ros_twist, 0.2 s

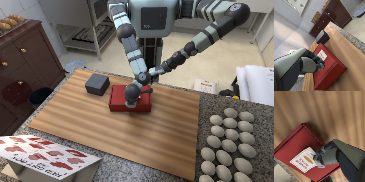R 482 -115 858, -88 -3 -47, 46 -15 -87, 0, tips 12 33 105, 17 41 105, 3 42 103, -11 38 102. L 387 -9 892, 7 -17 -98, 1 99 -17, 0, tips 13 -37 104, 18 -45 105, 3 -41 105, -10 -42 102. Base. Camera 1022 -69 1514, -67 -3 -75, -2 100 -2

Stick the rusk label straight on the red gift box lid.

right_twist: {linear: {x: 0.000, y: 0.003, z: 0.001}, angular: {x: 0.00, y: 0.00, z: -0.02}}
right_gripper: {position: 0.001}
right_thumb: {thumb_x: 0.000, thumb_y: 0.000, thumb_z: 0.000}
right_index: {index_x: 0.000, index_y: 0.000, index_z: 0.000}
right_middle: {middle_x: 0.000, middle_y: 0.000, middle_z: 0.000}
right_ring: {ring_x: 0.000, ring_y: 0.000, ring_z: 0.000}
left_twist: {linear: {x: 0.003, y: -0.056, z: -0.006}, angular: {x: 0.00, y: 0.00, z: 0.00}}
left_gripper: {position: 0.000}
left_thumb: {thumb_x: 0.000, thumb_y: 0.000, thumb_z: 0.000}
left_index: {index_x: 0.000, index_y: 0.000, index_z: 0.000}
left_middle: {middle_x: 0.000, middle_y: 0.000, middle_z: 0.000}
left_ring: {ring_x: 0.000, ring_y: 0.000, ring_z: 0.000}
cmd_vel: {linear: {x: 0.000, y: 0.000}, angular: {z: 0.00}}
